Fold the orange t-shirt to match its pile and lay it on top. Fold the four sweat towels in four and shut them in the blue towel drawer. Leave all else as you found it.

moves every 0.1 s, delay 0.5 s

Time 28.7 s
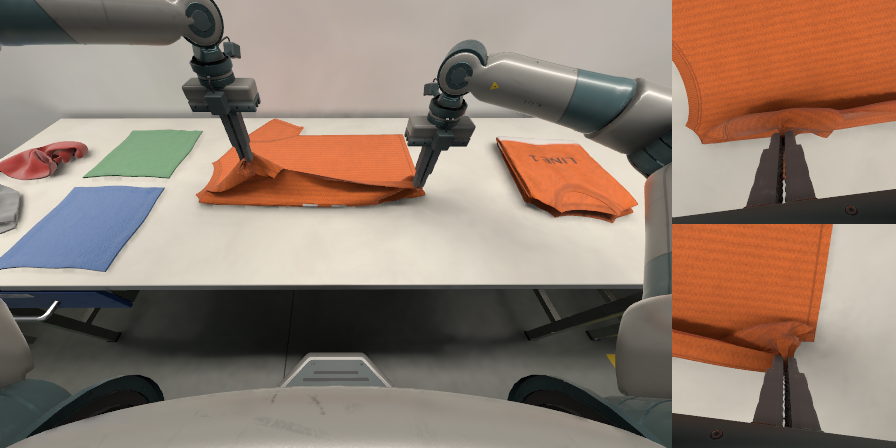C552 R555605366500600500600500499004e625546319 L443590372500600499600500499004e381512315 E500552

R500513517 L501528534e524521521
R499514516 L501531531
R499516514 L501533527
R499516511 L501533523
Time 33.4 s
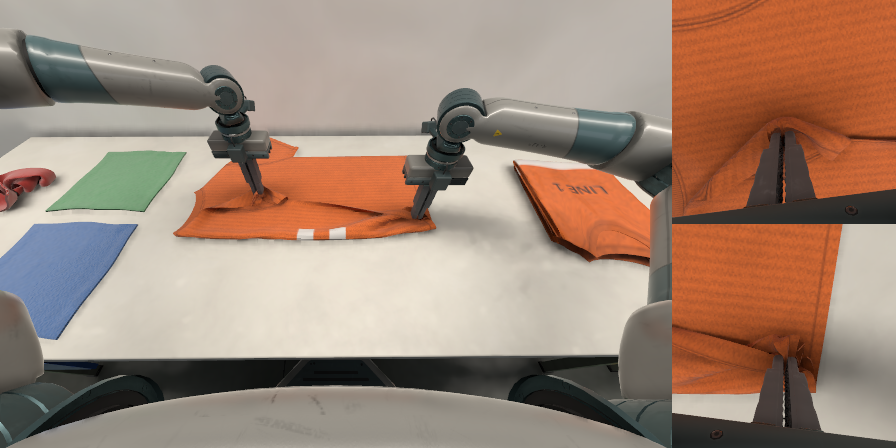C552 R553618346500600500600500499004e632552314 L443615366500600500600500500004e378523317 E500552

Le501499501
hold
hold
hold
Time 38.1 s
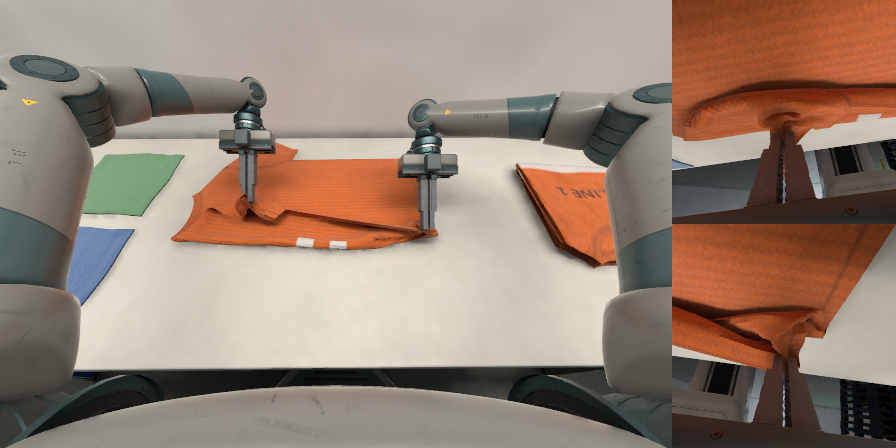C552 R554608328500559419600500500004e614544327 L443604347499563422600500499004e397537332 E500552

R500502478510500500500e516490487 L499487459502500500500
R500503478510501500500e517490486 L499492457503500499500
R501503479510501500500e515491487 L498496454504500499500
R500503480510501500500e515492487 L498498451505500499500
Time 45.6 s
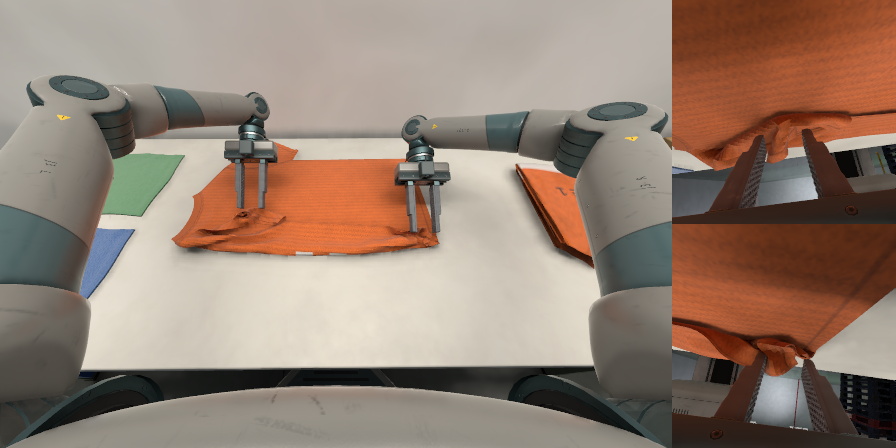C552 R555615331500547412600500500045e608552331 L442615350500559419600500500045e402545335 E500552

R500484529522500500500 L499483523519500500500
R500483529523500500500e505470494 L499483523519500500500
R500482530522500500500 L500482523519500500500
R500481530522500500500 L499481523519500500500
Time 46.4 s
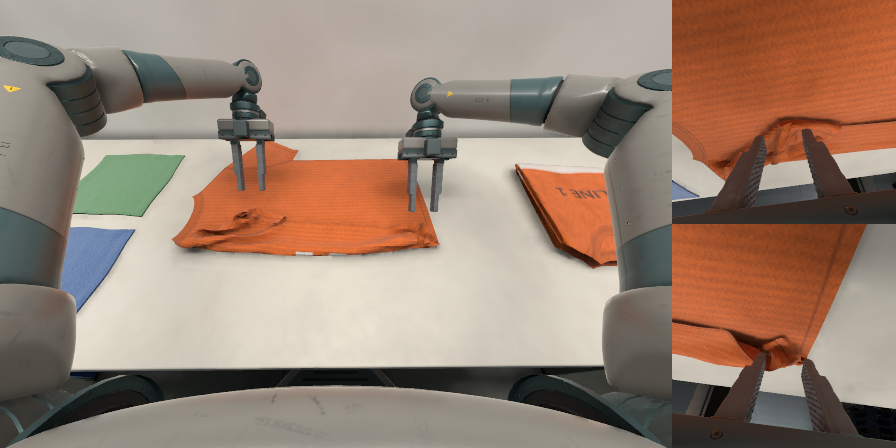C552 R555608346500576435600500500045e611538328 L442607363500581442600500500045e399532332 E500552

R500478527521500500500e506478490 L499480518518500500500e490479488
R500479525520500500500 L500481515517500500500
R500481521517500500500 L499483512514500500500
R500484516513500500500 L499486509511500500500
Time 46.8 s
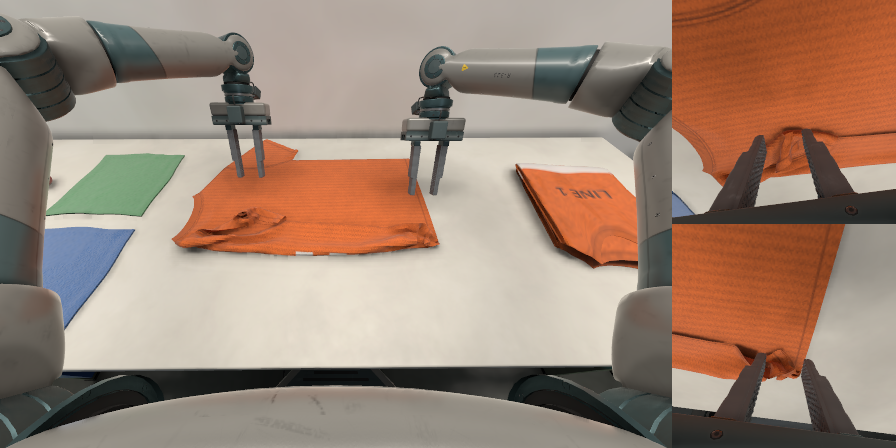C552 R555602356500589455600500500045e614531325 L442601370500591459600500500045e394525328 E500552

R500489510508500500500 L500491505507500500500
hold
R500498502502500500500 L500498500
hold
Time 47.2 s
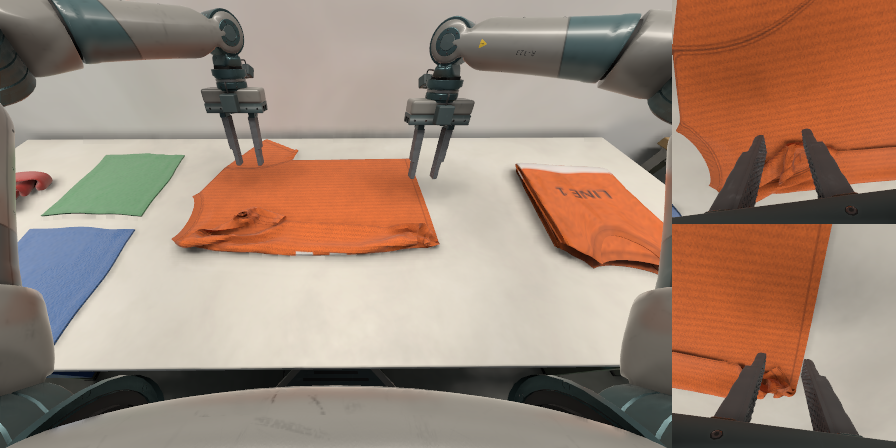C552 R555596364500597475600500500045e616524322 L441596376500597477600500500045e391518324 E500552

hold
hold
R500500496 L499500496501503499500
R500501493501500500500 L499501493501507499503
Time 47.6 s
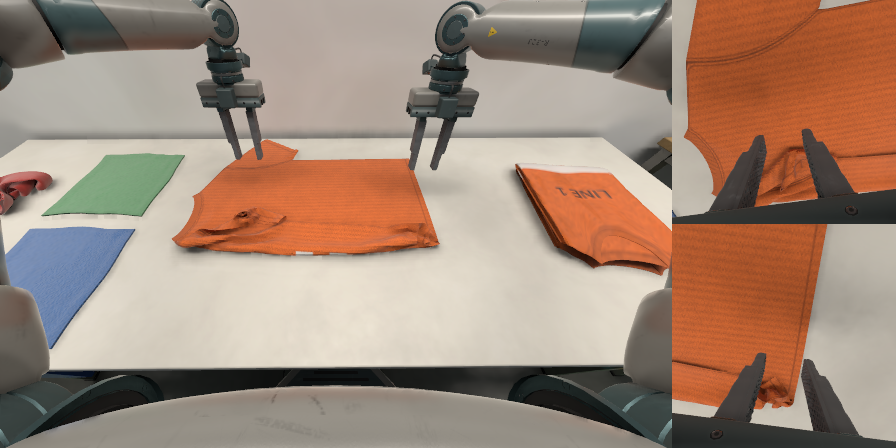C552 R555594367500598482600500500045e617522320 L441594377500598482600500500045e389516322 E500552

R500503489502500500500 L498502489502512499500
R500504486503500500500 L498503485502516499500
R501506483503500500500 L497503482503519499500
R501507481503500500500 L496504479503521498500e486501492
R501507480503500500500 L496505478503523498500
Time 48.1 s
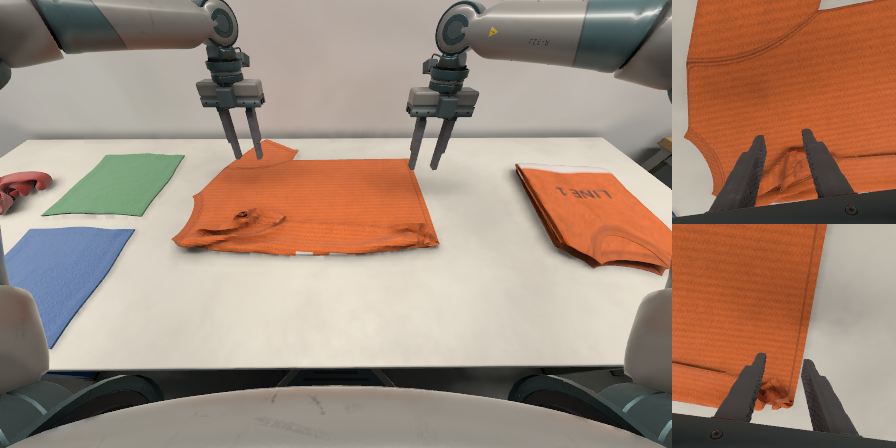C552 R555594367500598483600500500045e617522320 L441594377500599483600500498045e388516322 E500552

R501508480503500500500 L496505478502523498504
R500508479503500500500 L496505478502523498500
R501508480503500500497 L496505478503523498500
R500507480503500500500e510500492 L496505478503524498500
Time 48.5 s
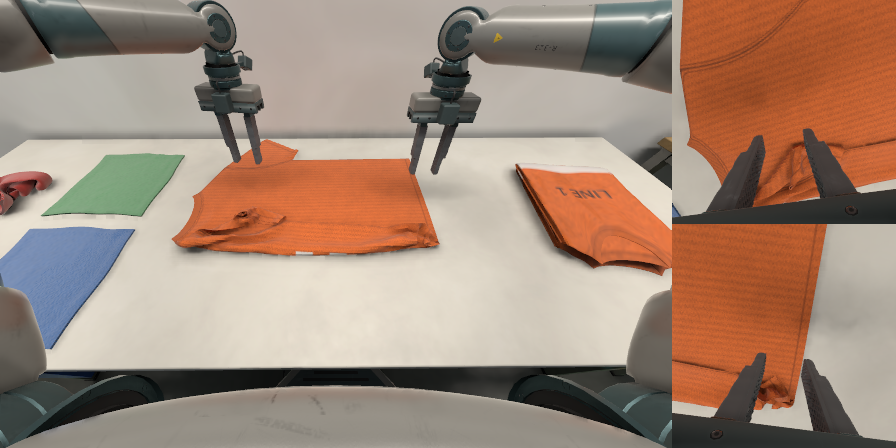C552 R555595363500599485600500500045e621522318 L440595373498599485598499482048e384517319 E500552

R500507479503500500500 L496505478503524498503
R501507479503500500500 L497505478503524498500
R501508480503500500500 L497505478502523498500e485504489
R501508480503500500500 L497505478502523498500
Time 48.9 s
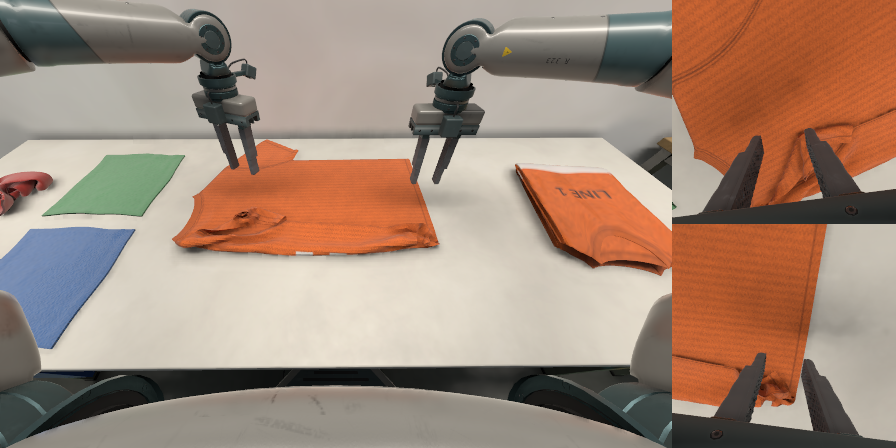C552 R555599356500599489600500500042e625523315 L439597366497599489589498455052e378518316 E500552

R501508480503500500500 L497505478502523498503
R501507479503500501500 L497505478503524498500
R500507479503500500500 L497505478503524498500
R501507481503500500500 L497505479503522498500
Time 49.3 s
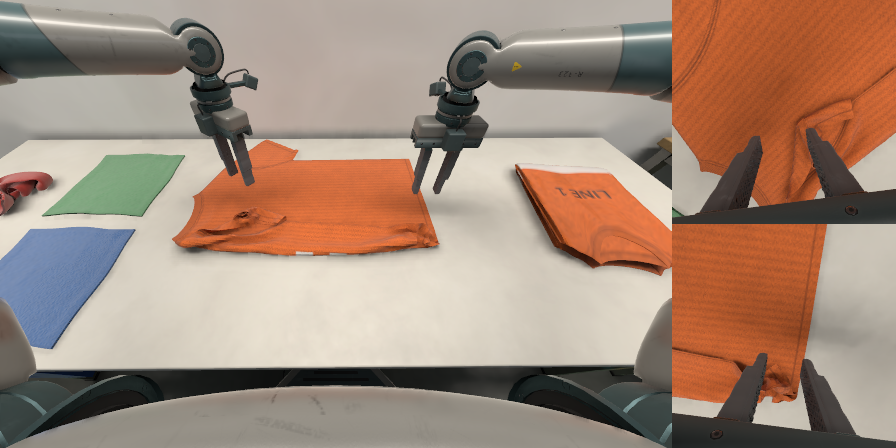C552 R555601351500600493600500500042e628523312 L438599360497600493577498436055e373519312 E500552

R500506482503500500500 L497505480502520498500
R500505485 L498504483502517498500
R500504488502500500500e504498496 L499502487501514499500
R501502492e502499498 L499501492501509499500
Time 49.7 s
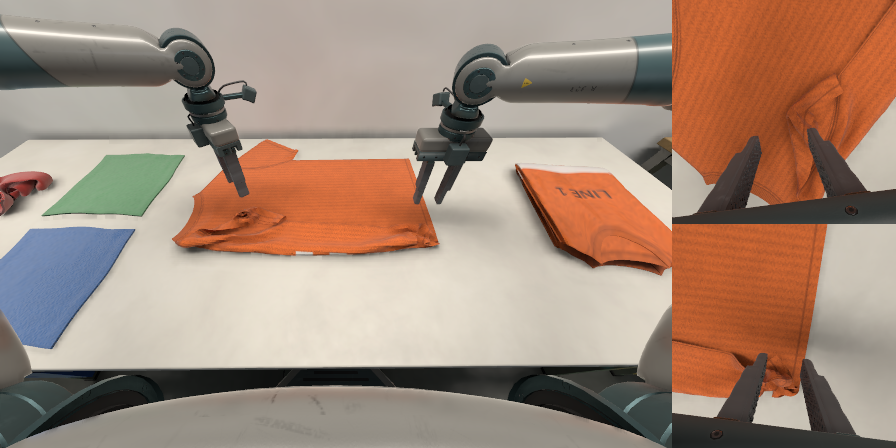C552 R556603345500600496600500500042e631524310 L437600354498600497558498419058e368521308 E500552

Re501499499 L500500495
R500500498
hold
L500499499
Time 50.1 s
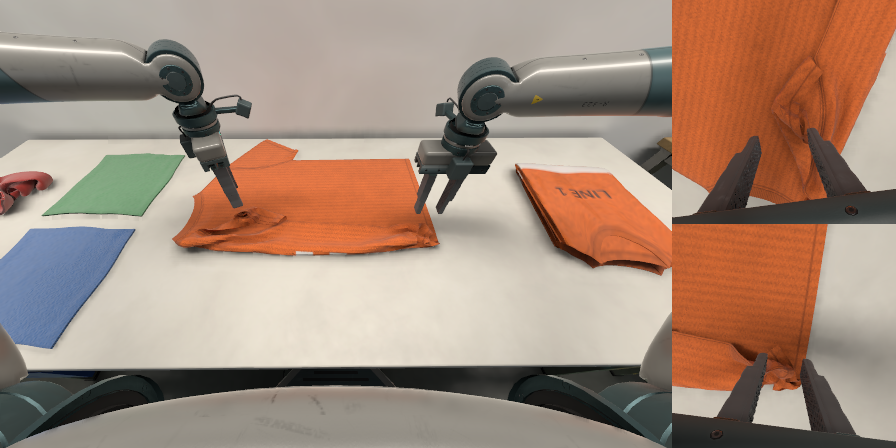C552 R556606340500600499600500500042e633525308 L436602348500600500539500408058e364523305 E500552

hold
R500499498500500500495
R501499497500502500500 L500501498
R502500494500504500492 L500504498500500500497
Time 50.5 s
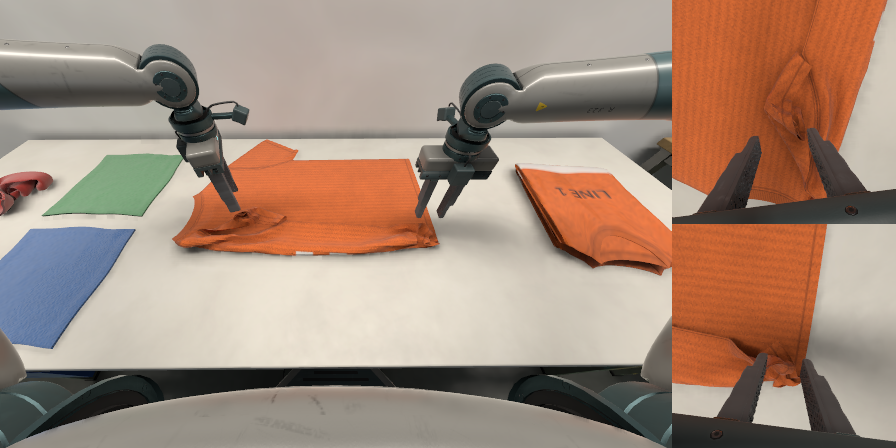C552 R556606339500600500600500500042e634525308 L436603346500600500534500406058e363524304 E500552

R503502491500507500500 L500509496500501500500
R503505488500509500493 L499513495500501500496e499505501
R503509487500511500500 L499515494e499505501
R502512488500511500494 L499516494500501500497
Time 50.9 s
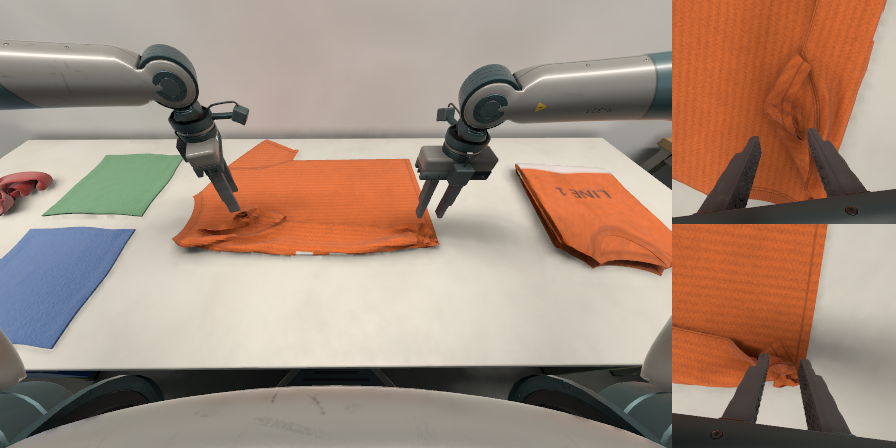C552 R556606338500600500600500500037e634525308 L436603346500600500534500406058e363524304 E500552

R501515489500511500500 L499516494
R501518491500510500500 L500517494500502500500
R500523492 L499517494
R499526494e498512506 L500516494500502500496
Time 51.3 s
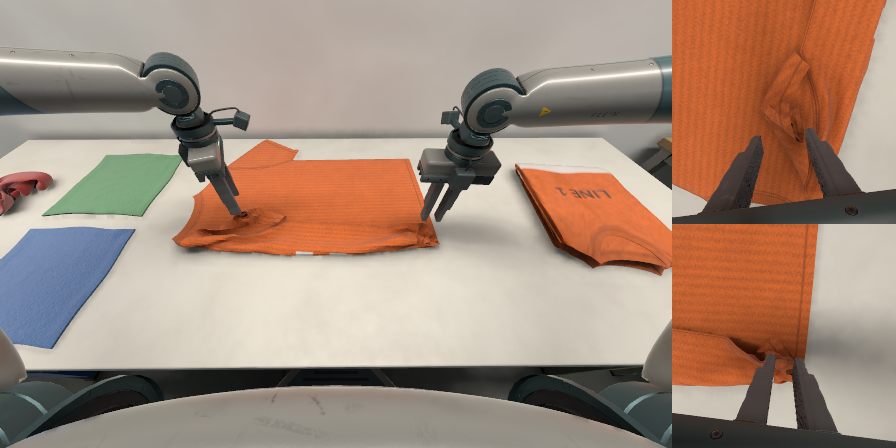C552 R557608336500600500600500491022e635525307 L436606345500600500533500406053e363525304 E500552

R499526495 L500514494
R499522497 L500510496
R499515498 L500506497
hold
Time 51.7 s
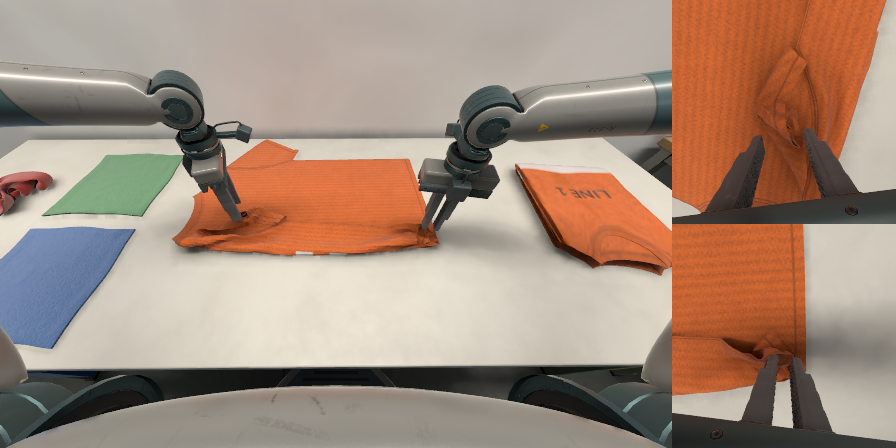C552 R557613333500600500598499480016e636528307 L436612344500600500531500405050e362527305 E500552

hold
hold
hold
hold
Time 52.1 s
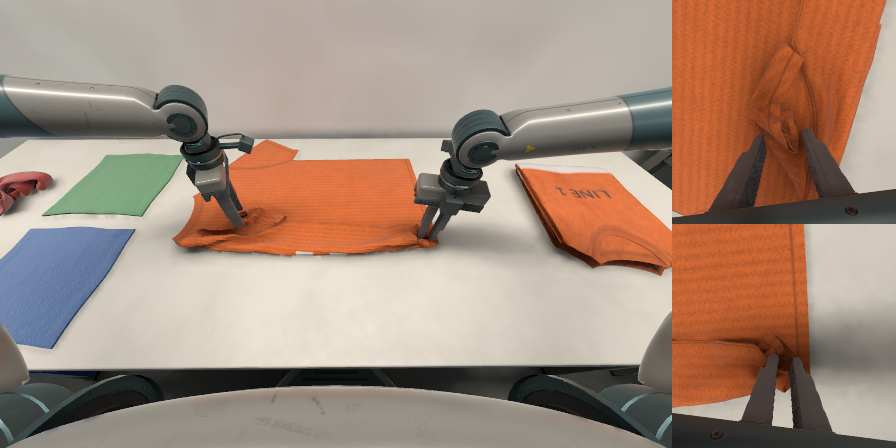C552 R557621332500600500598500479016e635531308 L436615343500600500531500405046e362529305 E500552

L500499499501500500460
L500499499501500500460
L500499499500500500469
L500499499500500500500
hold
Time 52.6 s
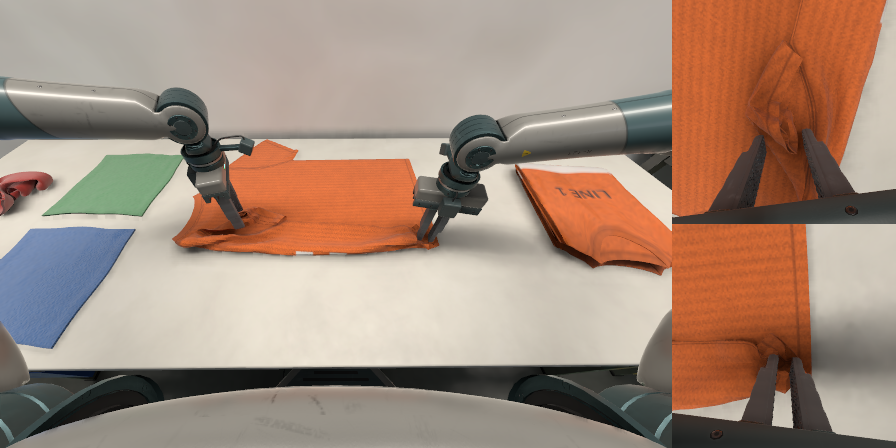C552 R557621332500600500598500479016e635532309 L436616343500600500531500405046e362530305 E500552

hold
hold
hold
R501500503 L499497504500501500500
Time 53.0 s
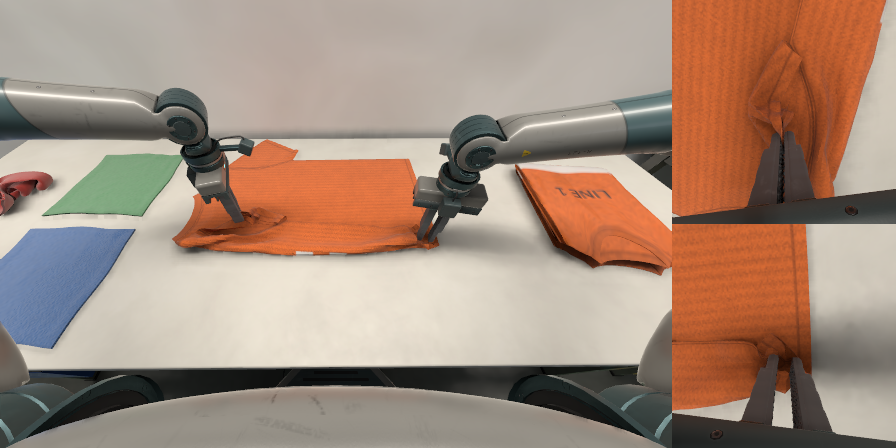C552 R557621332500600500598500479016e635532309 L436616343500600500531500405003e362530305 E500552

R502500507 L499494508500502500500
R503500512 L499491514500504500500
R504500517 L499489519500505500500
R505500520 L499489523500506500500
R506500523 L499491526501507500500e510495509
R506500525 L499493527501507500500
R506500526 L499495528501508500500
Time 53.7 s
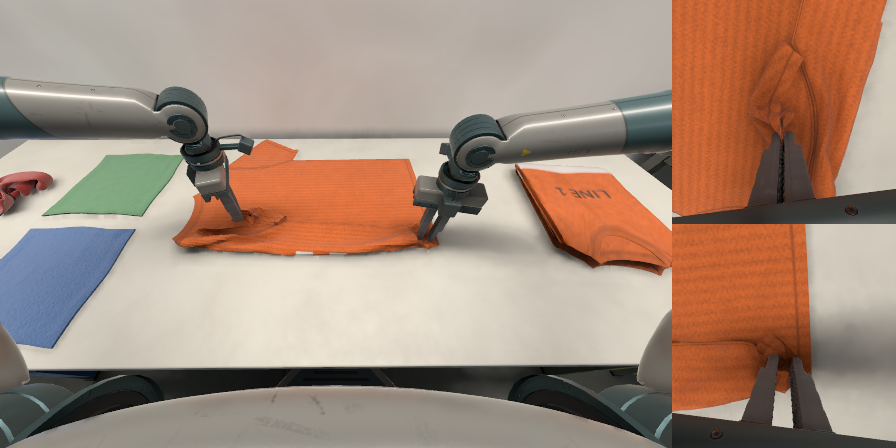C552 R557621333500600500598500479016e635532309 L435615344500600500529500404003e362529305 E500552

R506500526 L499498528501507500500
R507500525e496499504 L498501527501507500500
R507499525 L498506526501506501500
R507499525 L499509526501505501500
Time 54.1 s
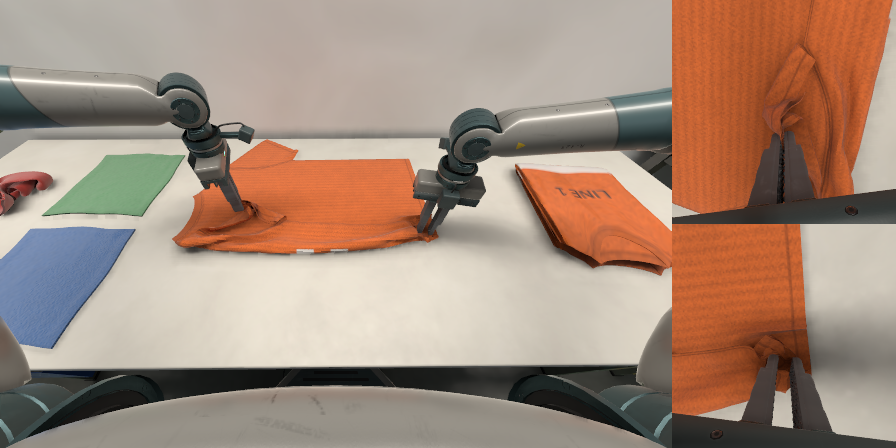C552 R559622339500600499598500479016e635533309 L435612351500600500523499403003e364528307 E500552

R506499524 L499512524501505500500
R506500522 L499515522501504500500
R505500519 L499515518500504500500
R504499515 L500512514
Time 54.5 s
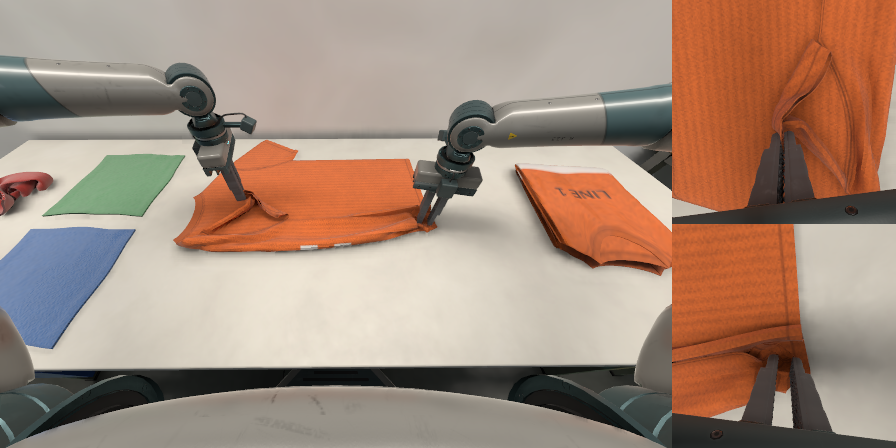C552 R560622347500600499598500479016e633533310 L435612360501600500516500401003e367529311 E500552

R502499509 L500508509
L500503504501501500500
L500501501
hold
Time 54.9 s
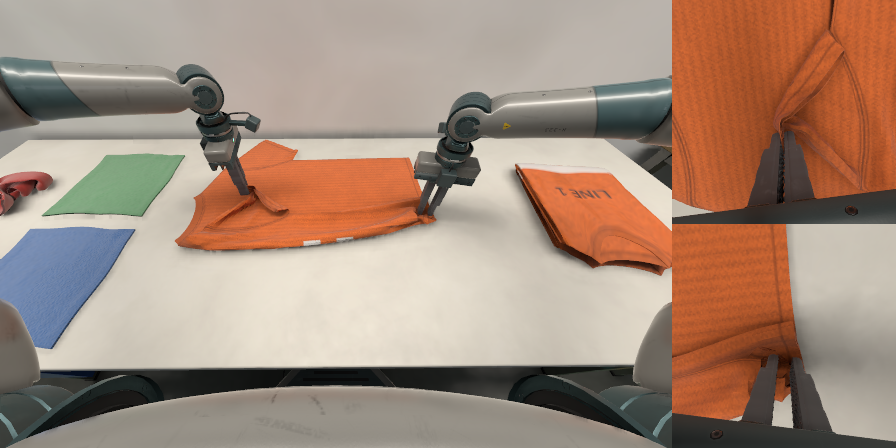C552 R562622355500600499598500479016e632533312 L434616367500600500510500401003e370532314 E500552

hold
hold
hold
hold
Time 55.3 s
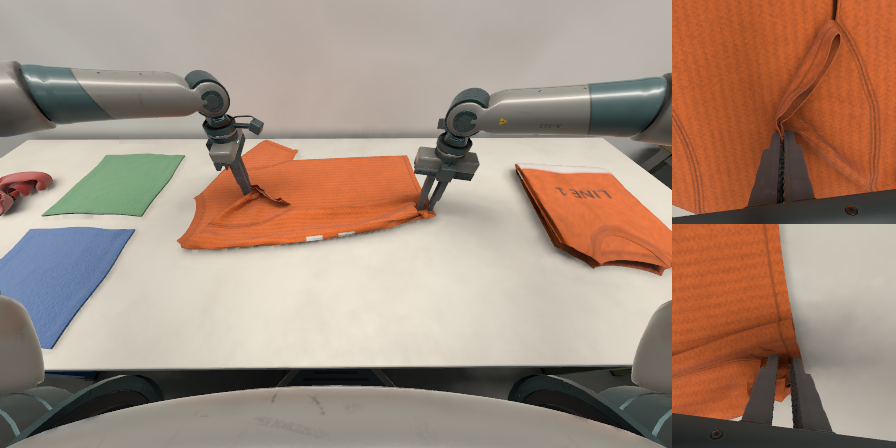C552 R563622358500600499598500479016e631534312 L434619371500600500509500400003e371533315 E500552

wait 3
R499499495
R498499489
R496499480
R495500473
R494500468e506498494
R493500466e506497494
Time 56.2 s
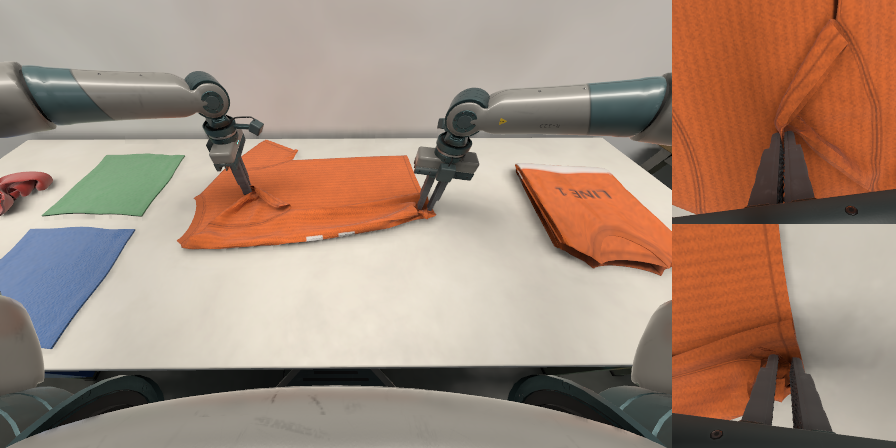C552 R563622358500600500598500479016e632534312 L434619371500600500508500400003e371533315 E500552

R494499465e505496494
R494499464 Le503497502
R495499464
R495499464
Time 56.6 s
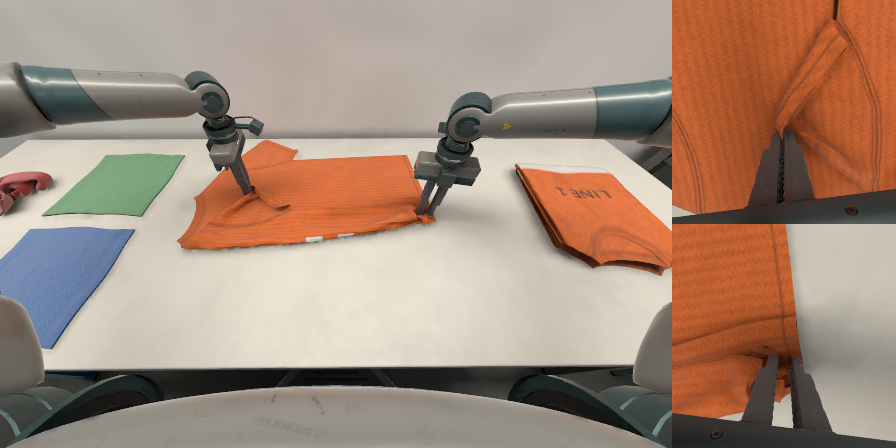C552 R562622351500600500598500479016e633533311 L434619371500600500508500400003e371533315 E500552

R495500464
R496500465
R496499470
R498499476
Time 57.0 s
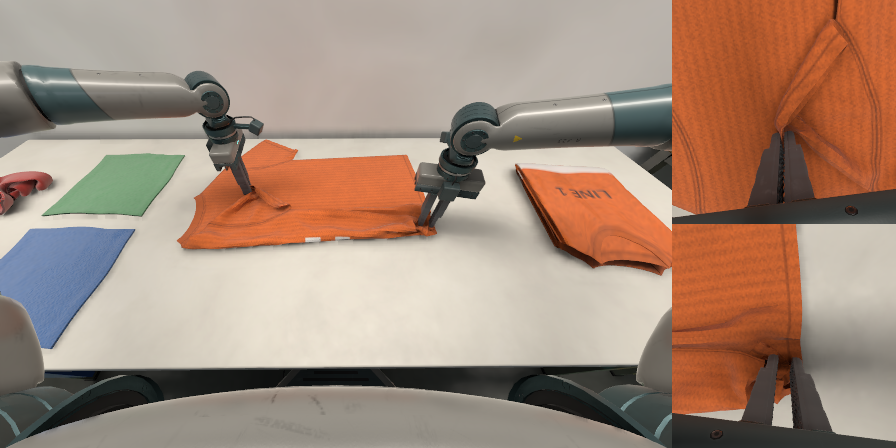C552 R560622341500600500598500479016e635532308 L434619371500600500508500400003e372533315 E500552

R498499485
hold
hold
R500500498
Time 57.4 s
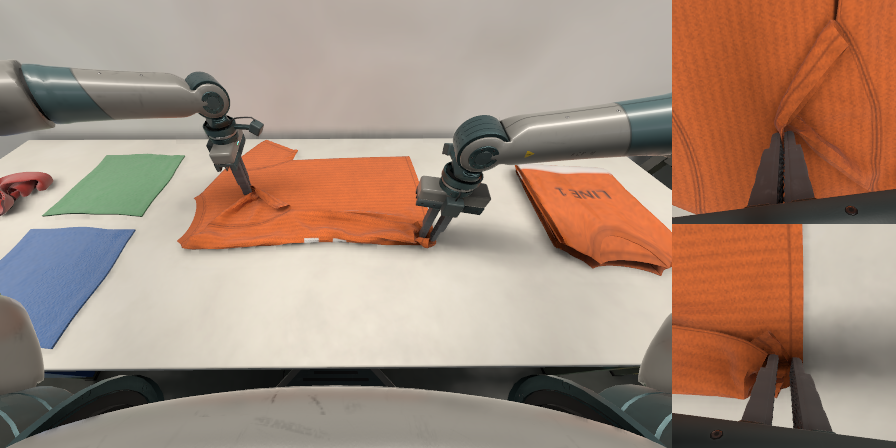C552 R558622330500600500598500479016e637533307 L434619371500600500508500400003e372533315 E500552

hold
hold
hold
R500499499
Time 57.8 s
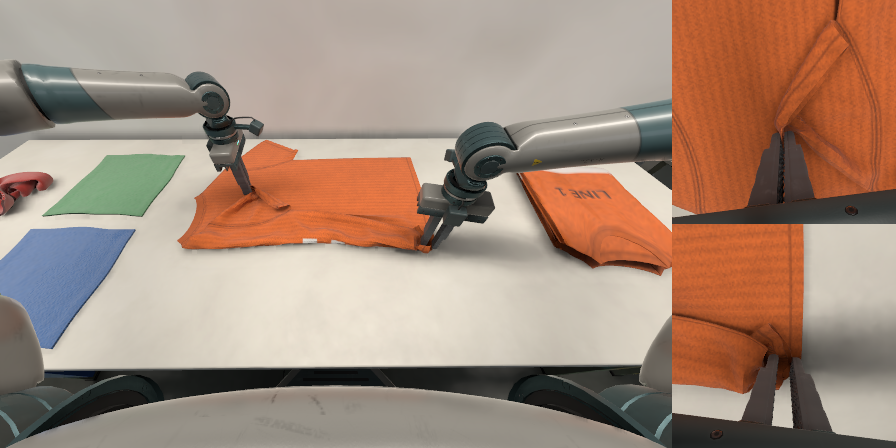C552 R558622327500600500598500479016e637533306 L434619371500600500508500400003e372533315 E500552

hold
R500498499500501500503
R500492499
R500484499500503500507
R500474500500507500500
R499468501500511500507e500481494
R499465504500514500500e499479494
R499466506500515500506e498480495
R498469509500516500500e496483498
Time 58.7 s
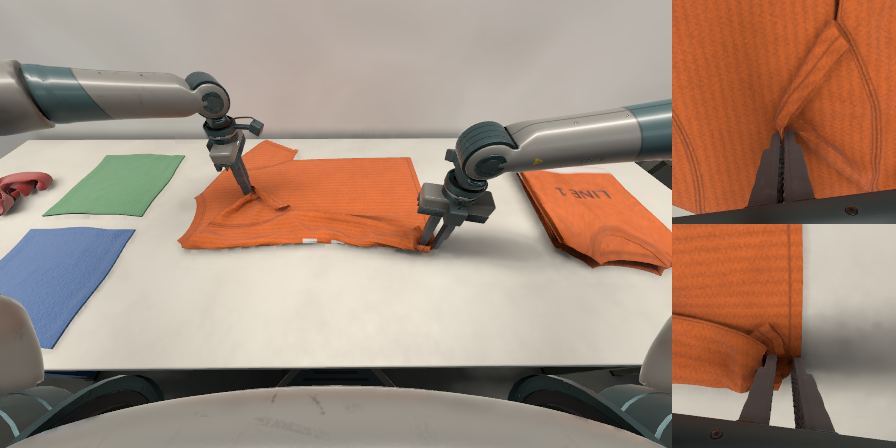C552 R558620327500600500598500478024e637532306 L434619371500600500508500400003e372533315 E500552

R498473511500515500503e495485500
R498480511500513500500
R499486510500510500500
hold
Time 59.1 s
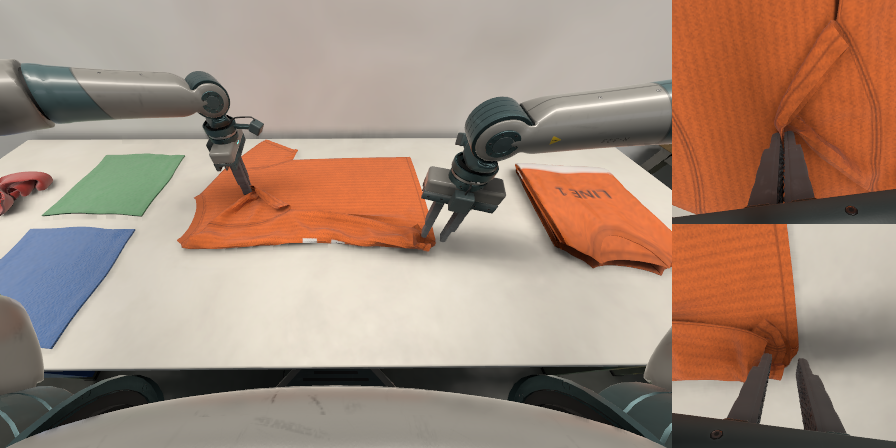C552 R558610328500600500594500466037e637526304 L434619371500600500508500400003e372532315 E500552

hold
hold
hold
L500499499500500500527
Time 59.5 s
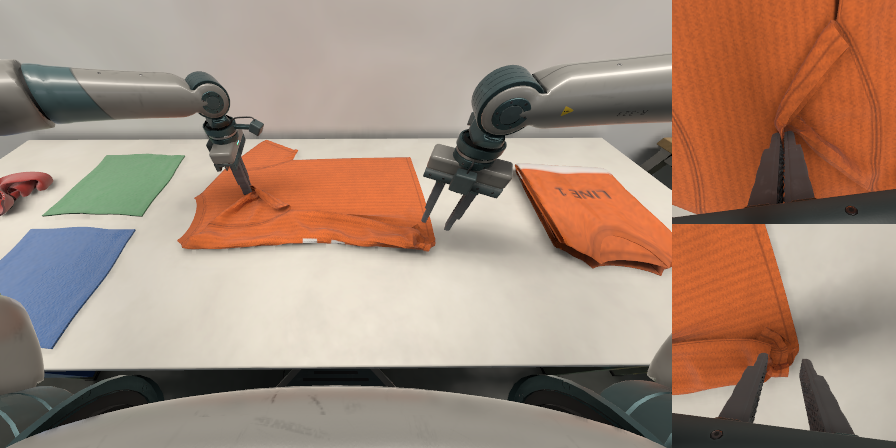C552 R557603331500600500588500452040e636522304 L434619371500600500508500400003e372533315 E500552

hold
hold
hold
hold
hold
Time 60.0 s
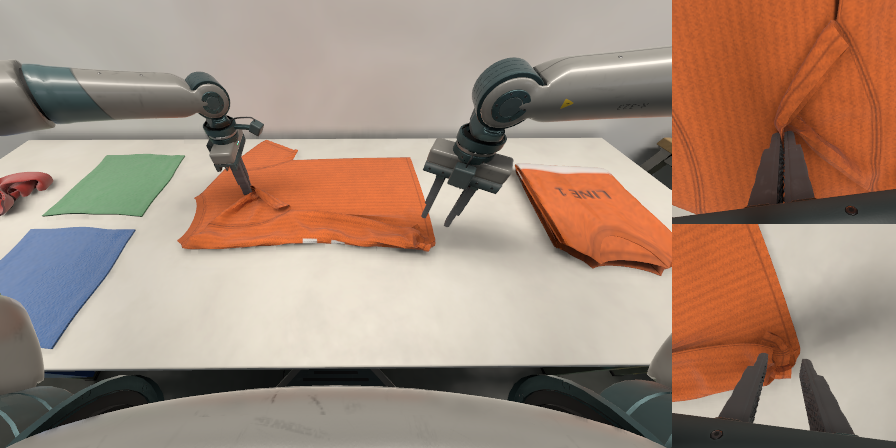C552 R557603332500600500587500450040e636522304 L434619371500600500508500400003e372533315 E500552

hold
R496499499500499500503 L499499508
R493499499500498500508 L499499519
R488499499500497500500 L499499534
R486500500500496500507 L499499544500499500508
R483500500500494500500 L499494538500495500500
R480500499500493500506 L499487524501490500518
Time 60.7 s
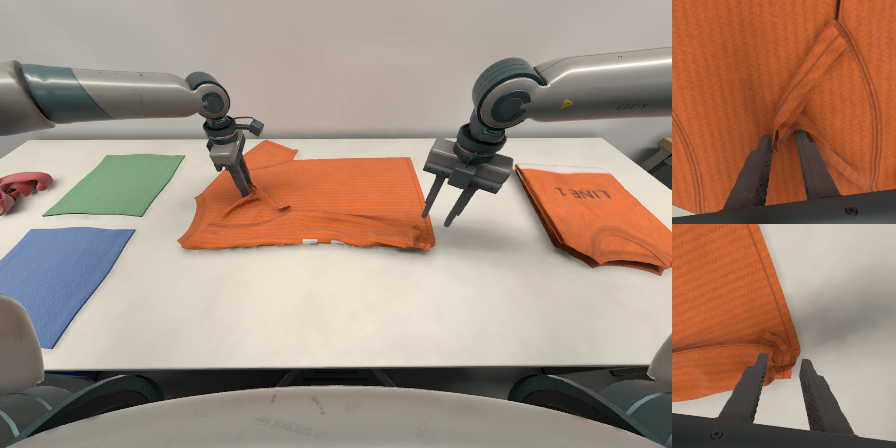C552 R557603332500600500587500450040e636522304 L434619371500600500508500400030e372533316 E500552

R479500499501493500500 L500474504501485500500e505486500
R478501498501493500507 L500464490501481500511e498478493
R479501498500493500500 L500461480501478500500
R479502499500493500507e481498516 L500464476500477500507
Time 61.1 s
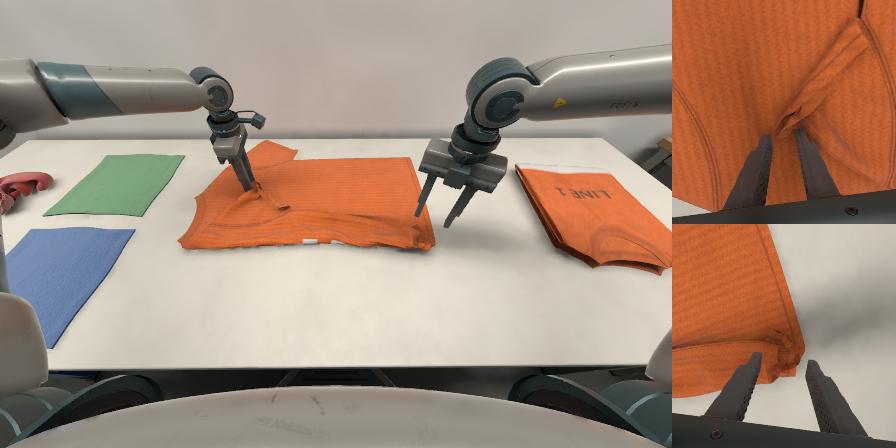C552 R554603332500600500588500453055e633521307 L434619381500600499509499400038e378534321 E500552

R479502499500493500500e481497515 L500476474500477500500
R479502500500493500507e481498515 L500486474499478500506
R480502499500493501500e482499513 L500494473499477500500
R480502499500493501506 L501498472499477500506
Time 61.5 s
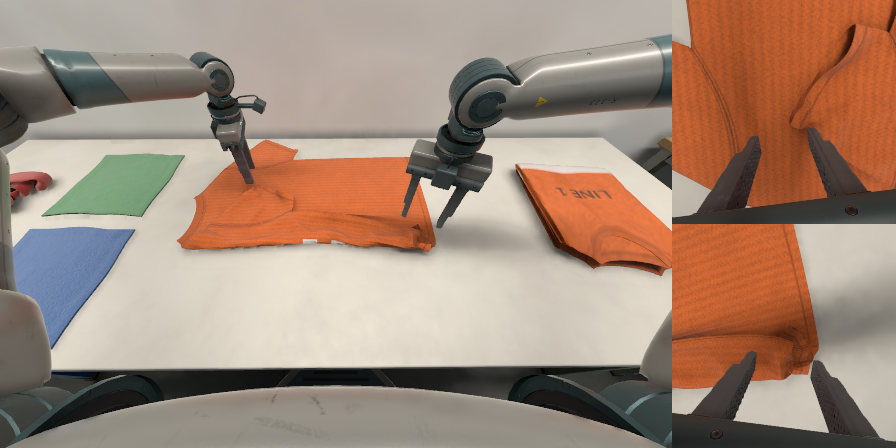C552 R547603332500600500592500460068e627520312 L434611383500600500524500403059e378529319 E500552

R480503499500493501500 L502499471500477500500
R480503499500493500507 L502500470500478500506
R480503499500493500500 L502500469500478500500
R480503499500493500506 L503500469499478500506
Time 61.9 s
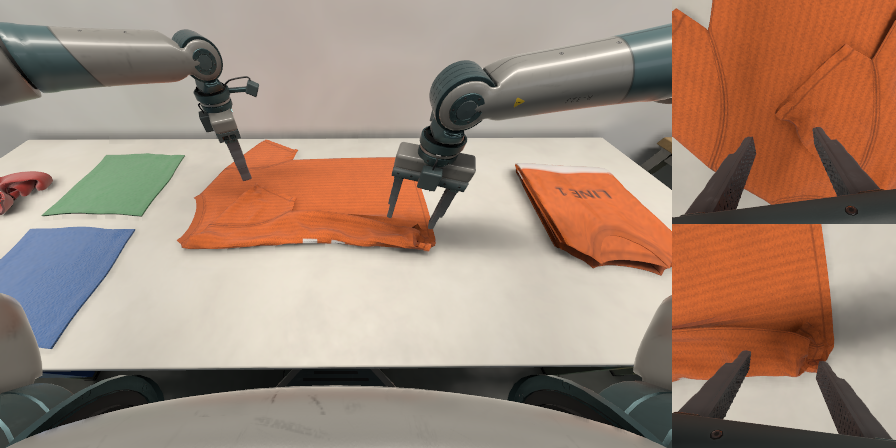C552 R541604332501600500594499467082e621519316 L434604376500600501547501412072e374524315 E500552

R481504499501493500500 L503500467499477499500e491496490
R482504499501493500504 L503501466499477499506e491494489
R482505499500494500500 L503501465500477500500
R482506499500494500505 L504501465500477500507
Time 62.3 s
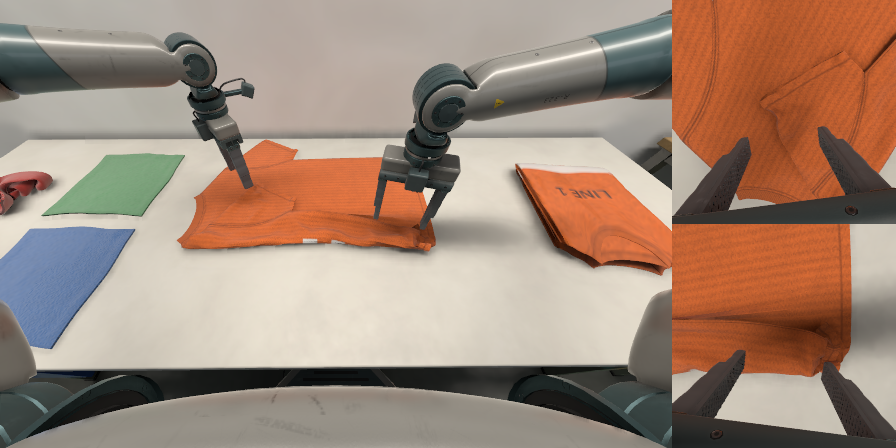C552 R535605332500600500597500474095e616519320 L434604367500600501568501426084e370523311 E500552

R482507499500495501500 L504502464499478500500
R482508500500495501504 L505502464499478500506
R482509500500495501500 L505503463499478500500
R483511499500495500504e481505511 L505504463500478500507
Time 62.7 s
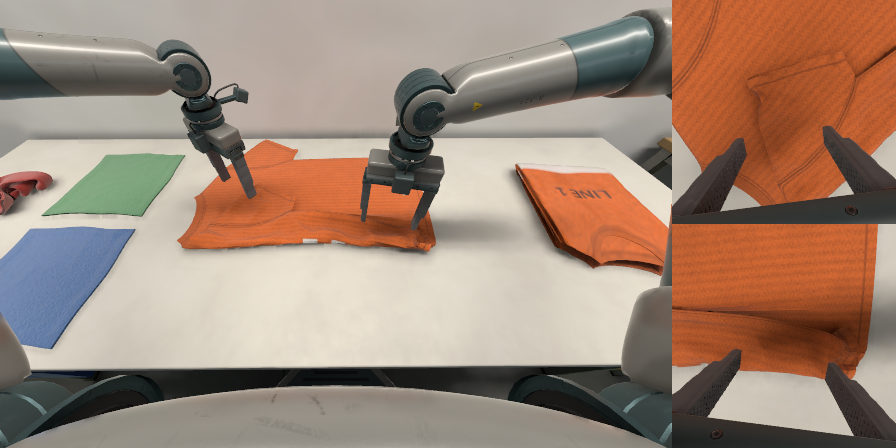C552 R529606332500600500598500482105e610519324 L435605357500600500584500445096e367521307 E500552

R484511499500495500500 L505511464500480499500
R486510499501496500500 L505517466500483499504
R488509499501496500500 L505524470499487499500e499507501
R491507499 L505525475499491500500e500508504
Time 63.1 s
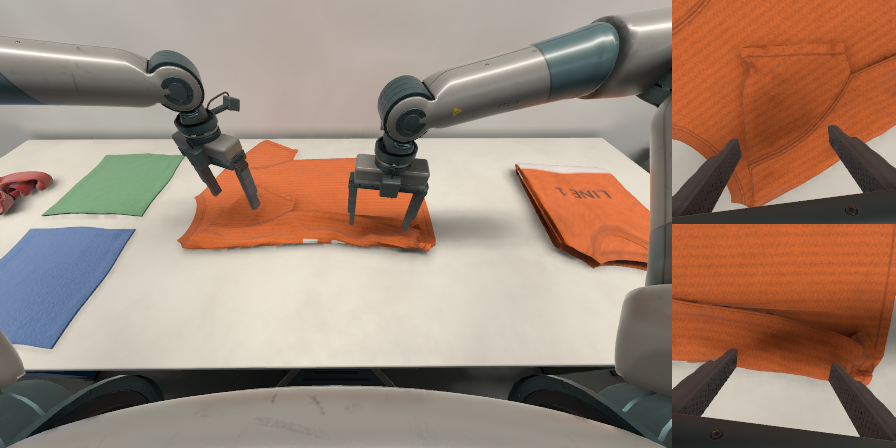C552 R523609332500600500599500487114e605521327 L436605346500600500594500467109e364520304 E500552

R494504499500498500500 L504519483
R497502499
L501503496500499500500
L501500498
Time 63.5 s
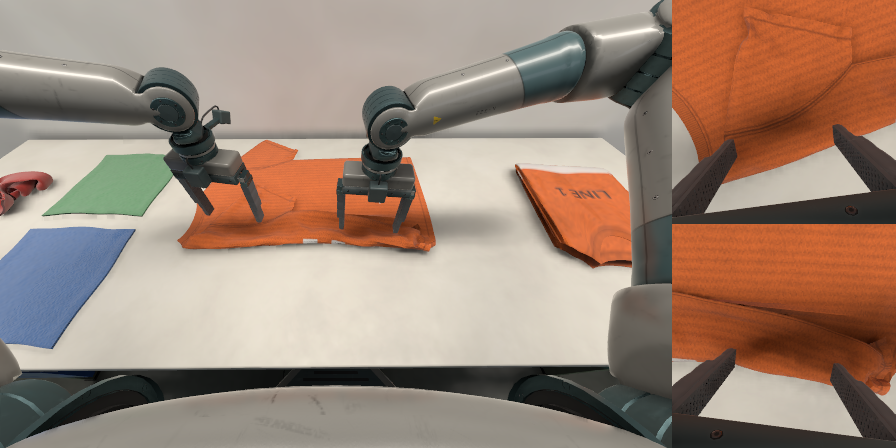C552 R518612332500600500600500492118e599522330 L438609336500600501599500488120e362521302 E500552

hold
hold
R500505499499500500500 L501504499499500500500
R500511498498500501500 L502509499497500500500
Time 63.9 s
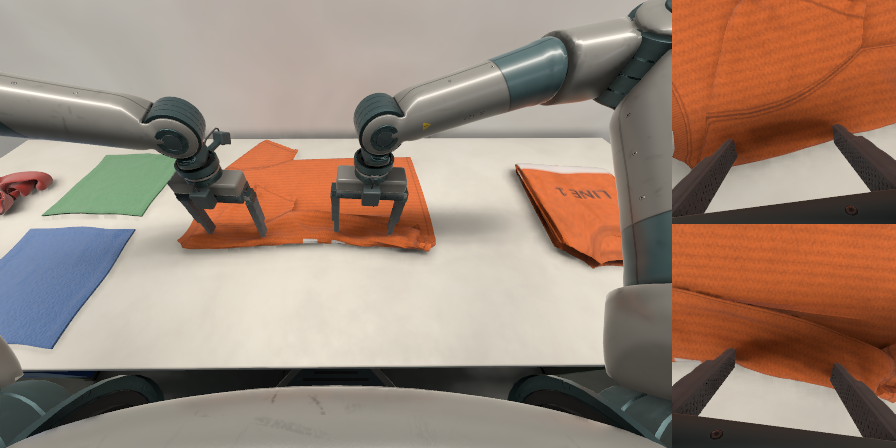C552 R516614332500600500600500494118e597523331 L439615331500600500600500494120e362522303 E500552

R499516498496500501500 L503513499496500500500
R498518498496500501500 L503515498496500500500
R498518498496500500500 L504515498496500500500
R498517497496500500500 L503514498496500500500
R499512498 L502511498
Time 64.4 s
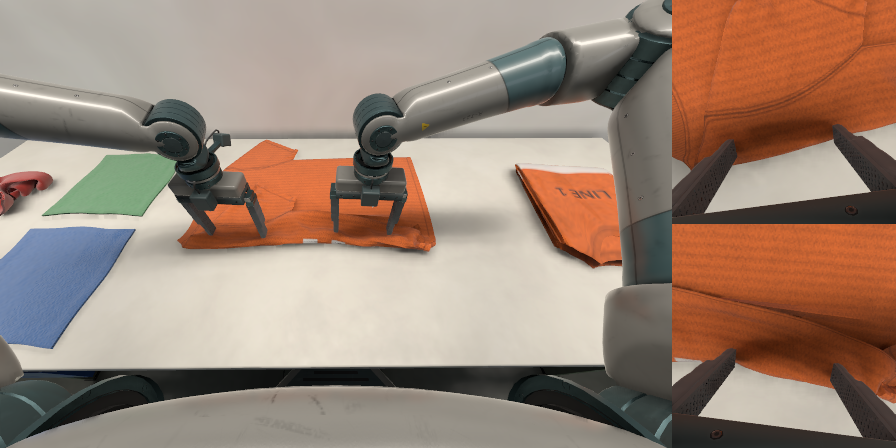C552 R516614332500600499600500494118e597524332 L439616331500600500600500494120e363523304 E500552

hold
L501502499
hold
hold
